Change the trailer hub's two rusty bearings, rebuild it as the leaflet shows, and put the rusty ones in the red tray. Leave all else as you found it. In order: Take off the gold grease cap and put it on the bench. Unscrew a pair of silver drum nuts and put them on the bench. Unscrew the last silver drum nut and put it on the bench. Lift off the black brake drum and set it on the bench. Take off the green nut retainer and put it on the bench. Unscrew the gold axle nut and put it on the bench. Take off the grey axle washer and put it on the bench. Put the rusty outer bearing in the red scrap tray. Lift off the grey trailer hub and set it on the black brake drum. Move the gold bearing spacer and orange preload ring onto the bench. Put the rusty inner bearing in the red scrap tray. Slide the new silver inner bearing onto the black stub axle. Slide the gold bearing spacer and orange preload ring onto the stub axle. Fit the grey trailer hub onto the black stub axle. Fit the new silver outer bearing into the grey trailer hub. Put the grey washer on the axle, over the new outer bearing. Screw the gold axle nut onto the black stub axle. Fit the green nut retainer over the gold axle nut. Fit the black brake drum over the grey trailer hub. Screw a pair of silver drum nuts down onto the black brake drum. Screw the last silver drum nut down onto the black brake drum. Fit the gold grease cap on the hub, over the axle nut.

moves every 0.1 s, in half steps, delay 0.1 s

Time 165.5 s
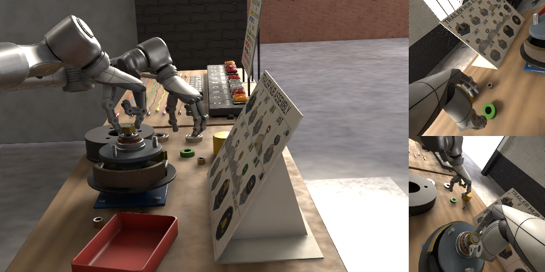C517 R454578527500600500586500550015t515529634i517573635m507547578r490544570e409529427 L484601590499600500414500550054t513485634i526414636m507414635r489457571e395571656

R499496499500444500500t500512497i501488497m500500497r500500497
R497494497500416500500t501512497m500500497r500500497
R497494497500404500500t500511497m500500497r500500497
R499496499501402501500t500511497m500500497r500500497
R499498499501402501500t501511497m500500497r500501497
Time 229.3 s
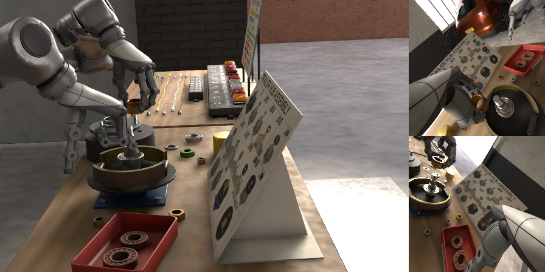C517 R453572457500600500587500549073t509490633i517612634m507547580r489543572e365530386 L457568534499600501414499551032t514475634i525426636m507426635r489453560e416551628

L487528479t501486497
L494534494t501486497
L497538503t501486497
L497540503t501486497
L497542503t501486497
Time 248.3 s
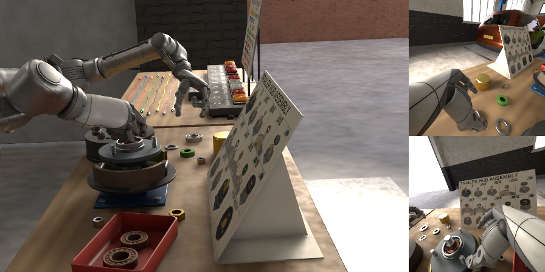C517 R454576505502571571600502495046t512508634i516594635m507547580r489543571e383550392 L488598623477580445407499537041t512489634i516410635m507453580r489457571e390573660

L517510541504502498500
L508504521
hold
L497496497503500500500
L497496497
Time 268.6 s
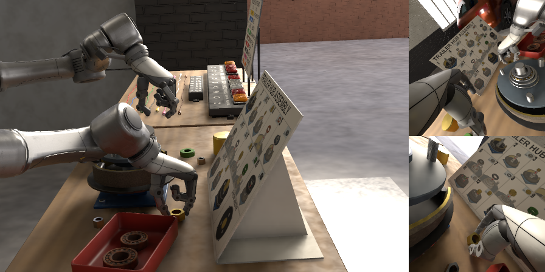C517 R481616492500600500593500538013t515530634i517571635m507547571r489544563e403553411 L469583560500600500414500551030t514481622i516417623m507453580r489457571e406561644

Rt501514496m500501497 L544558596e464522541
Rt501514496r500501498 L543556594
Rt501514496m500501499r500502499 L539548587
Rt501514496m500501499 L533540573
Rt501514496 L525530555
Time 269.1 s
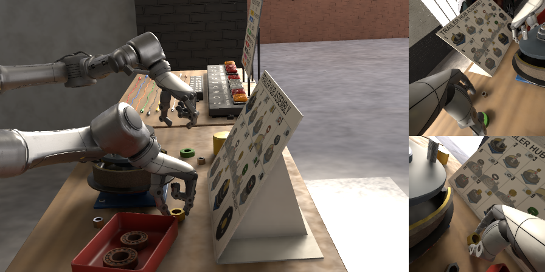C517 R481616492500600500593500538013t515530634i516571635m507548568r489546560e403553411 L481597583500600499414500551030t514481622i516417623m507453580r489457571e397567655

Rt501514496 L517520538
Rt501514497 L508508518
Rt501514497 L500502506
Rt501514497
Rt501514496
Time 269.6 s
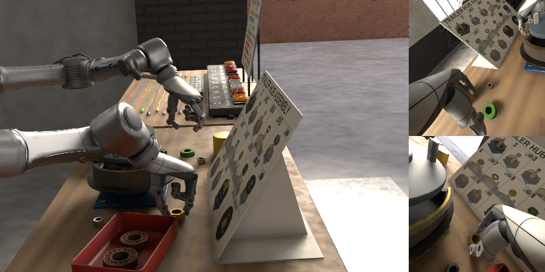C517 R481616492500600500593500538014t515530634i516571635m507549567r489547560e403553411 L484601590500600500414500551030t514481622i516417623m507453580r489457571e394569657

Rt501514496
Rt501514496
Rt500514496
Rt500514496
Rt500514496 L499496499
Rt500514496 L497496497
Rt500514496
Rt500514496
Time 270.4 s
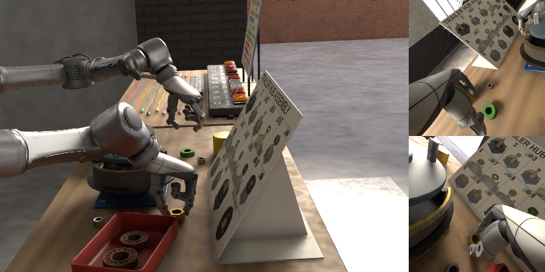C517 R481616492500600500593500538014t515530634i516571635m507549567r489547560e403553411 L484601590500600500414500551030t514481622i516417623m507453580r489457571e394569657

Rt500514496
Rt500514496
Rt500514496 Lt500501501i500499502m500500501
Rt500514497 Lt499505506i501492508m499499513
Rt500514497 Lt497515511i503481512m499488535
Rt500514497 Lt495524510i506475509m499457550
Rt500514496 Lt496522505i507484504m501443540
Rt500514496 Lt498513500i506491500m501453519
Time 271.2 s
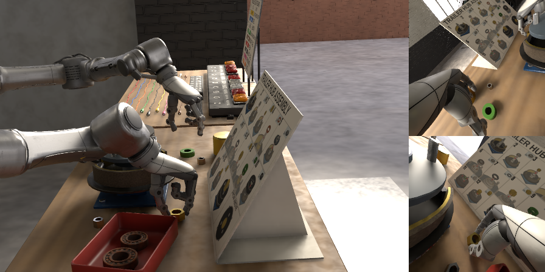C517 R481616492500600500593500538014t515530634i516571635m507549567r489547560e403553411 L484601590500600500414500551049t512491631i518402634m505449605r489457571e394569657

Rt500514496 Lt499506499i504496500m501471504
Rt500514496
Rt500514496
R499482499500498500500t500514496 Lm500498500
R497456500500496500500t500514496
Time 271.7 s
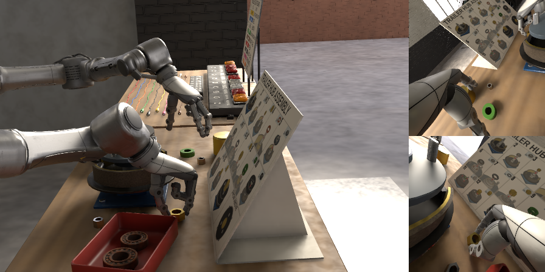C517 R481616492500600500593500538014t515530634i516571635m507549567r489547560e403553411 L484601590500600500414500551104t509510633i526389635m507388636r489457571e394569657

R492422506500484500500t500514496
R483394517500466500500t500514496e492434500
R473378532500452500500t500514496e493426507
R463376545500444500500t500514496e498430517
R455388556500440500500t500514496
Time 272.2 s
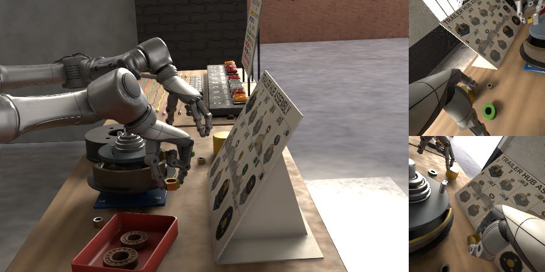C517 R478596495500600500583500556014t515530634i516571635m507549567r489547560e402540411 L484601590500600500414500551104t509510633i526389635m507388636r489457571e394568657

R447394568500436500500t500514496
R438404577499434501500t500514497
R433416582499430501500t500514497
R433432585500430503500t500514497 Lt501494501i500502500m500503500
R436454579501434501500t500514496 Lt501491501i500505500m500507500
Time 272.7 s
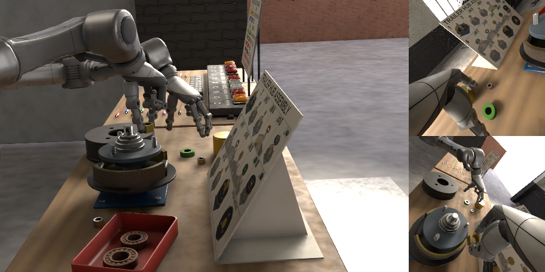C517 R465571513501600499540500592014t515530634i516571635m507549567r489547560e404530419 L484601590500600500414500551104t509510633i526389635m507388636r489457571e394569657

R448478564501448501500t500514496 L499498499500498500500t502489501i500508500m500510500
R463502545500464503500t500514496e524510539 Lt502489500i500505499m500511500
R477512525500482503500t500514496 Lt502490500m500511500
R489510509t499514496 Lt502491500i500504499m500511500
Rt499514496 Lt502491500i500507500m500511500
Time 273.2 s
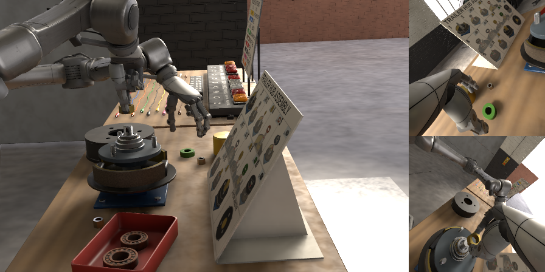C517 R454567527500600500501500600013t515530634i516571635m507549567r489547560e410530429 L484601590500600500413500550078t511495634i525399636m507401636r489457571e394569657

Rt499514496 Lt501497500i500510500m500505500
Rt499514496 Lt500497500i500510500m500505500
Rt499514496 Lt500497500i500508500m500503500
Rt499514496 Li500498500
Rt499514496 Lt500501500i500500499
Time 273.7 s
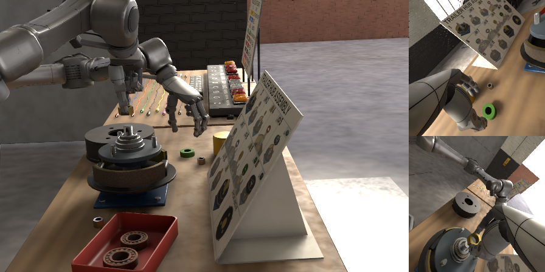C517 R453567528500600500501500600014t515530634i516571635m507549567r489547560e410531429 L484601590500600500413500550058t512487634i525412636m506412636r489457571e394569657

Rt499514496 Lt500499500i500502500
R497498497t499514496 Lt500496499m500503499r500500499
R497498497500498500500t499514496 Lt500499500i500501500m500501500r501500500
Rt499514496 Li500501500
Rt499514496 Lt500501500r500500501
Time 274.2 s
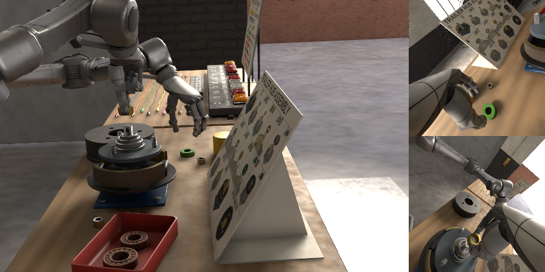C517 R453567527500600500501500600014t515530634i516571635m507549567r489547560e410531429 L484601590500600500413500550053t513483634i525414636m506415635r489457571e394569657

Rt499514496
R497500497t499514496
R499510499t499514496
R499522499t499514497
R499526499t499514497
R499524499t499514496
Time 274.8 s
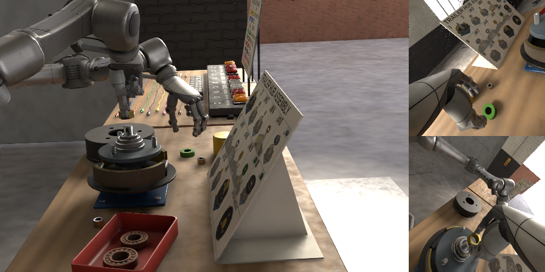C517 R454570528500600500500500600014t515530634i516571635m507549567r489547560e411532429 L484601590500600500413500550054t513484634i525414636m506414636r489457572e394569657

R499522499t499514496
R497520500t499514496
R497512500t499514496
Rt499514496
R497498497t499514496
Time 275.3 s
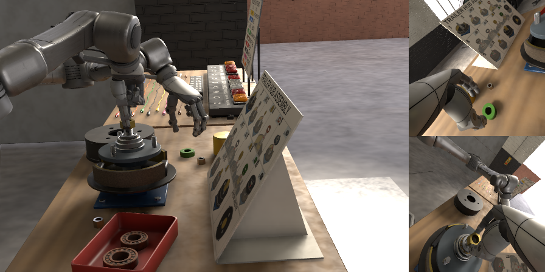C517 R454575528500600500500500600014t515530634i516571635m507549567r489547560e411535429 L484601590500600500413500550054t513484634i525414636m506414636r489457572e394569657

R497498497t499514496
Rt499514496
Rt499514496i502485496
R499500499t499514496
R499508499t499514496
R499518499500508500500t499514496
R497514497500544500500t499514496e485482481
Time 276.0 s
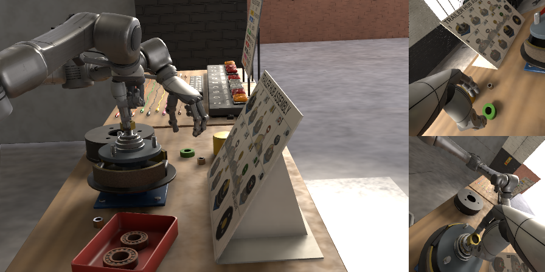C517 R454577528500600500500500600014t515530634i516571635m507549567r489547560e411536428 L484601590500600500413500550054t513484634i525414636m506414636r489457572e394569657

R497504497499582499500t499514496e472452474
R497500497500602497500t499514496i502486496
R496500499501606499500t498514497
R496500499501610499500t498514497
R496500499501616499500t498514497
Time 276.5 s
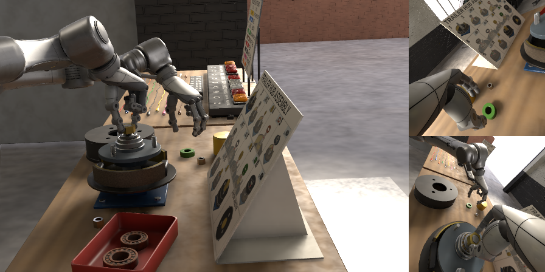C517 R454578528499600499568501573014t515530634i516571635m507549567r489547560e407527425 L484601590500600500413500550054t513484634i525414636m506414636r489457572e394569657

R497500500500618497500t498514496
R497500500499620499500t498513496e525462593
R497500500499620499500t498514496
R497500500499620499500t498513496i502486496
R497500500496590499500t499506499i501493499e515476594
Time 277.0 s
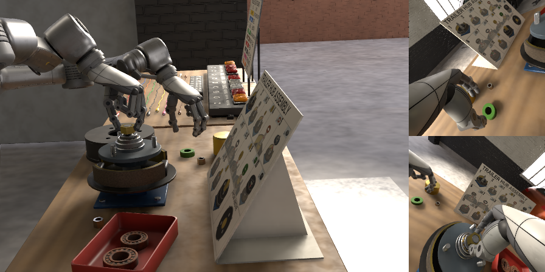C517 R454578527499600501597501478014t515530634i516571635m507549567r489547560e411518442 L484601590500600500413500550054t513484634i525414636m506414636r489457572e394569657

R497500500496546499500t500501500i500501500
R496500499497514500500t500499500
Ri500501500
R497498497500474500500t500499500
R499498499500428500500t500498500i500501500
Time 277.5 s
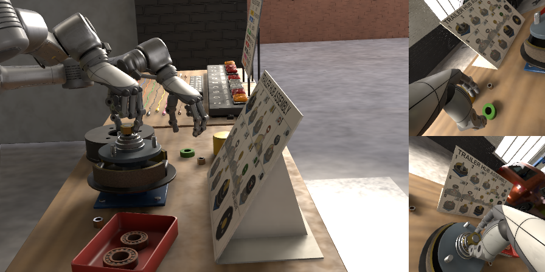C517 R454578528500600500587500450016t515528634i516573636m507549567r489547560e412515454 L484601590500600500413500550054t513484634i525414636m506414636r489457572e394569657

R497498497500394500500t499495500i500505500m500500501r500499501
R498498496500382500500t499494500i500507499m500499506r500498505e480540393
R498498496503380500500i500506499m500498508r500497507
R499496499503380500500i500502500m500498508r500497507
R499496499503384500500m500500506r500499506e481532438
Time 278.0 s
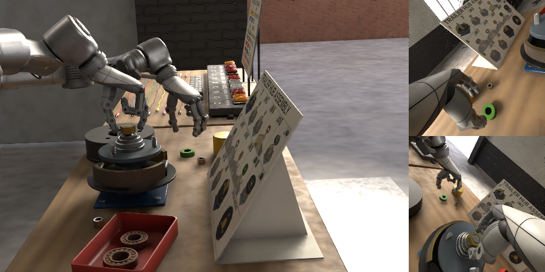C517 R454579528499600498592501540025t514523634i516581635m507547574r489544566e409522433 L484601590500600500413500550054t513484634i525414636m506414636r489457572e394569657

R500496497503388500500m500500505r500500504
R500496497504392501500t501504500i500498500r500500503
R501496499504392501500t501508500i500495500e527572506
R500496500504404501500t502510500i500492500
R499498499503440503500t501504500i500495500
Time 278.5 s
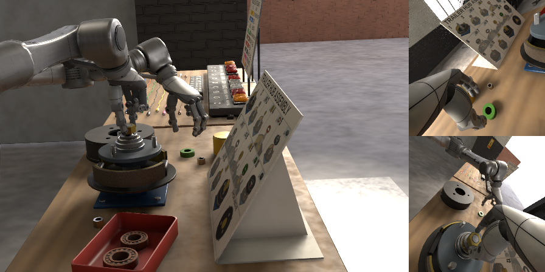C517 R454578528501600499519501598018t515527634i516577636m507547580r489543571e409532425 L484601590500600500413500550054t513484634i525414636m506414636r489457572e394569657

R497498500501476501500t500499500i500494500
R494496500500494500500t500501500i500498500
R496498499500510500500t501507498i501493498m500500499r500500499
R500498497500550500500t501513497i502488497m500500496r500500497
R500498497500588500500t501515496i502487496
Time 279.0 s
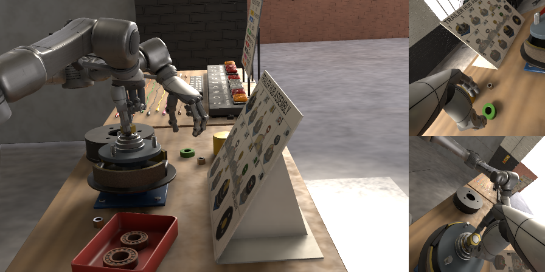C517 R454578528500600500507500600014t515529634i517571635m507547579r489543571e411537427 L484601590500600500413500550054t513484634i525414636m506414636r489457572e394569657

R497498497500604500500t501514496m500500496r500500497
R496498499501606499500t501514496i501487496m500500497r500500497
R497498500501610499500t501513497m500500497r500500497
R497498500500616497500t501513497m500500497r500500497
R497498500499618499500t501513497m500500497r500501497e525468576
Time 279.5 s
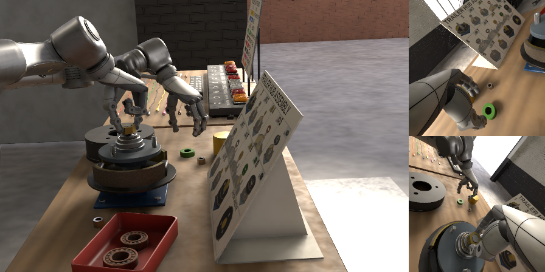C517 R454578527499600500584501554013t515530634i517571635m507547573r489543566e407527426 L484601590500600500413500550054t513484634i525414636m506414636r489457572e394569657

R499498501499620499500t501514497m500500497r500501497
R499498501499620499500t501514497m500500497r500501497e520448613
R499498501497616497500t501512497i501490497
R497498500496582499500t501505499i501496499m500501500r500500501
R497498500497538500500t500500499i500501500m500500502e505488547
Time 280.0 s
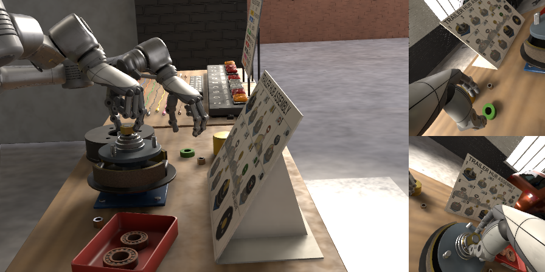C517 R454578527500600501590501457013t515529634i516571635m507547569r489544562e412517448 L484601590500600500413500550054t513484634i525414636m506414636r489457572e394569657

R499498499497510500500t500499500
R499496499497500500500i500501500
R497498500500464500500t500499500
R497498500500418500500t500499500i500502500
R497498494500390500500t499495500i500506500m500500502r500499502e485536397
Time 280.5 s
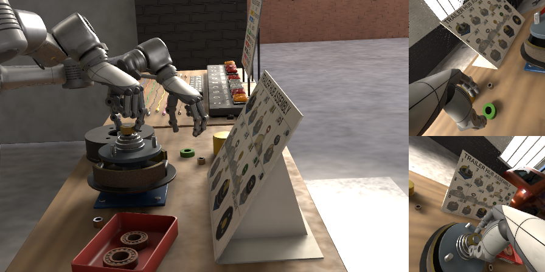C517 R454578528500600500593500463016t515527634i516573635m507547571r489544564e412515452 L484601590500600500413500550054t513484634i525414636m506414636r489457572e394569657

R497498494500382500500i500507500m500500505r500499504
R496498496503380500500i500505500m500500507r500499506e476542403
R497498497503380500500i500501500r500500505
R498498496503384500500m499500504
R500498497503388500500t500501500i500501500r500500502
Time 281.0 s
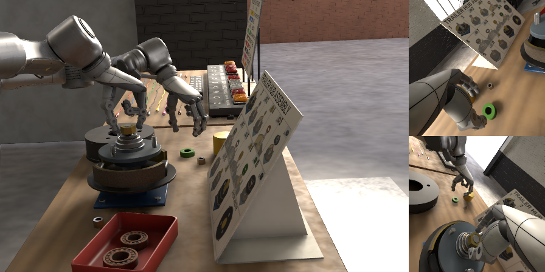C517 R453578528500600498579501561024t514523634i516580635m507547578r489543570e407524428 L484601590500600500413500550054t513484634i525414636m506414636r489457572e394569657

R501496499504390501500t501505500i500498500e514550494
R500496500504392501500i500494500r500500501e530574512
R497498500504410501500t501505500i500490500
R497498500503450503500t501504500i500491500
R497498500501482501500t501504500i500496500
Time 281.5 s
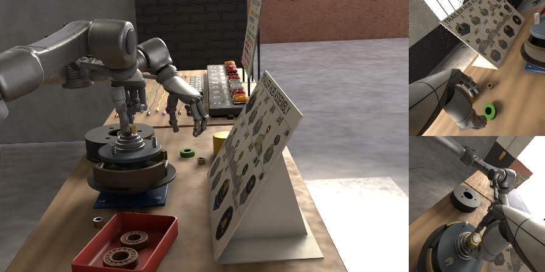C517 R454578528501600500505500600016t515528634i517573635m506546580r489543571e411536427 L484601590500600500413500550054t513484634i525414636m506414636r489457572e394569657

R496498499t500501500i500499500
Rt500506498i500495498m500501499r500500499
R499498499500520500500t501512497i501489497m500500497r500500497
R500498497499562501500t501514496i502487496m500500496
R497498497500596500500t501513497r500500497
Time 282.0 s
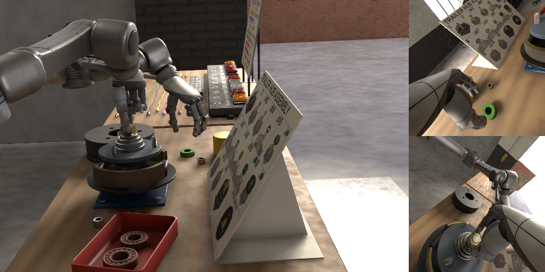C517 R454578528500600500512500599013t515529634i517571635m506547578r489543570e411537427 L484601590500600500413500550054t513484634i525414636m506414636r489457572e394569657

R497498497501608499500t501514497i502487497m500500497r500500497
R496498499501608499500t501513497i501487497m500500497r500500497
R497498500499612499500t501513497m500500497r500500497
R496498502499616499500t501513496m500500497r500501497e519466562
R497498500500618497500t501513496m500500497r500501497
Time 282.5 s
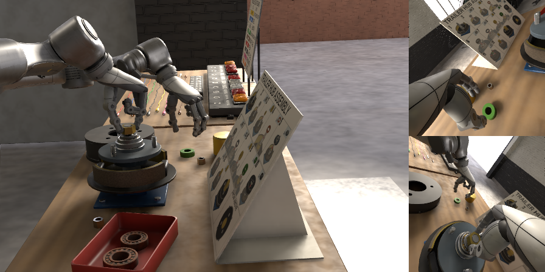C517 R454578527499600500588501548013t515530634i517571635m507547573r489543565e408527427 L484601590500600500413500550054t513484634i525414636m506414636r489457572e394569657

R497498500500618497500t501513496m500500497r500501497
R499498501499618499500t501513497m500501497e526464613
R499498501497608500500t500510498i501491498m500501499
R497498500496568499500t500503500i500498500m500500501r500500501
R497498500497528500500t500501500i500501500
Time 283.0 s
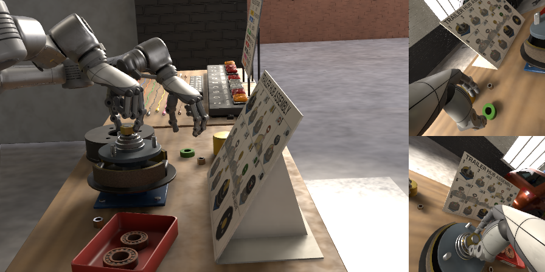C517 R454578527500600501589501454014t515529634i516570635m507548569r489545562e413518449 L484601590500600500413500550054t513484634i525414636m506414636r489457572e394569657

Rt500500499i500501500
R499498499499492501500t500500499i500501500m500500501
R497498500497450500500t500499500
R499498499500408500500t499497500i500503500e488524417
R497498494500386500500t499495500i500506500m500500502r500499503
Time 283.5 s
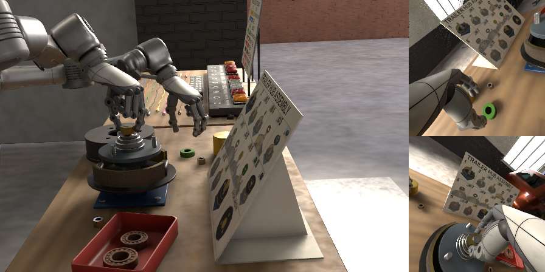C517 R454578528500600499595500469017t515527634i516573636m507547571r489545563e413518450 L484601590500600500413500550054t513484634i525414636m506414636r489457572e394569657

R497498494503380500500m500500505r500499506
R497500497503380500500m500500507r500499506e475542407
R497498497503382500500m500500506r500500505
R497496497503386500500m500500502r500500503
R500496497503390500500t500501501i500498500m500500503r500500502
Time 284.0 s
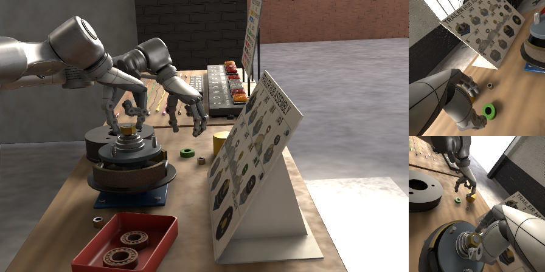C517 R454579528500600498575501566024t514523634i516579636m507547578r489543570e408526427 L484601590500600500413500550054t513484634i525414636m506414636r489457572e394569657

R501496499504392501500t501505501i500494500e517558497
R500498500503392503500t501508501e535574525
R499500499503420503500t501505500i500494500
R497498500501460501500t501506500i500499500
R496496499501488501500t500504499i500495499
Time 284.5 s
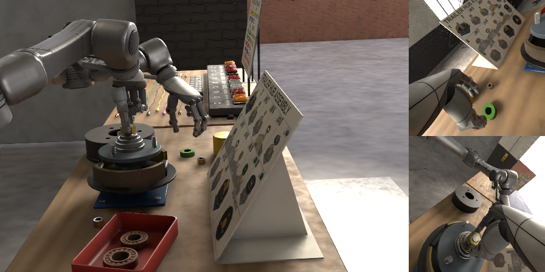C517 R454579527500600500503500600015t515529635i516574636m507547580r489543571e411538427 L484601590500600500413500550054t513484634i525414636m506414636r489457572e394569657

Rt501509497i501490497m500500497r500501498
R497498497500530500500t501514496i502485496r500500497
R499500499500576500500t501514496m500500496r500500497
R497498497500604500500t501514497m500500497r500500497
R496498499501612499500t501514497m500500497r500500497
